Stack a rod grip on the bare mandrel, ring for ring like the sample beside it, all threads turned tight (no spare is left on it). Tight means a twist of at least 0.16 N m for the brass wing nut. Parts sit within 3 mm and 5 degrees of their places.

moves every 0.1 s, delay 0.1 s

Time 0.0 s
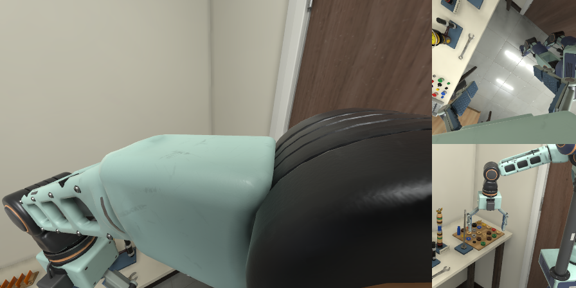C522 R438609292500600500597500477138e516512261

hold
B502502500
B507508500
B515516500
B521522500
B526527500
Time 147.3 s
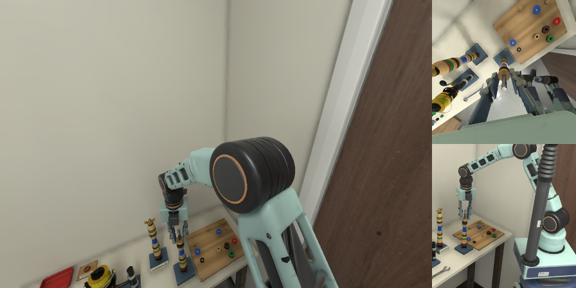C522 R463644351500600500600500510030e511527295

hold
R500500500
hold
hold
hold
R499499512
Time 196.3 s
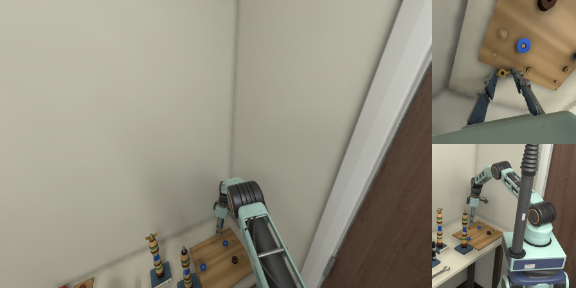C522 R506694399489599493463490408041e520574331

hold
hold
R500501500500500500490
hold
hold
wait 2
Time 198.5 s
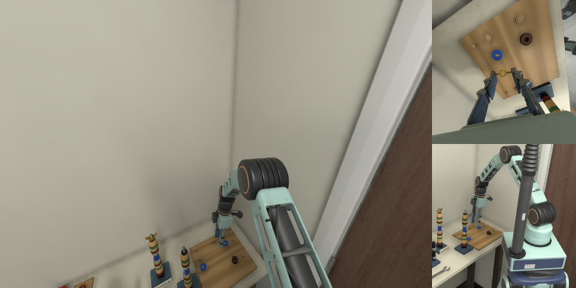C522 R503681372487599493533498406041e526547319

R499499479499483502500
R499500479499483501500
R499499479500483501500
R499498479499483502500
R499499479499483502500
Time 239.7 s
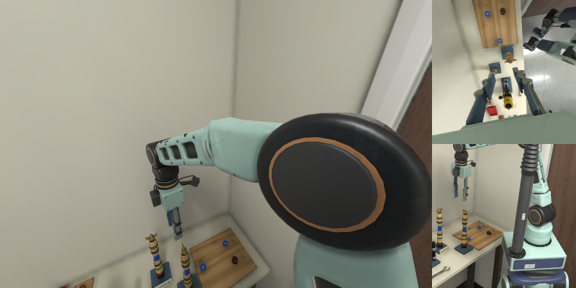C522 R465611338500600500556500417050e523515277

hold
hold
hold
hold
hold
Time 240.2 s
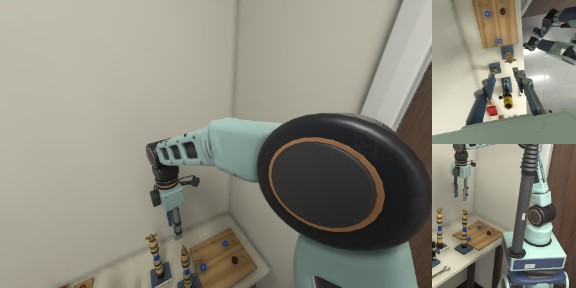C522 R465611338500600500556500417050e523515277

done
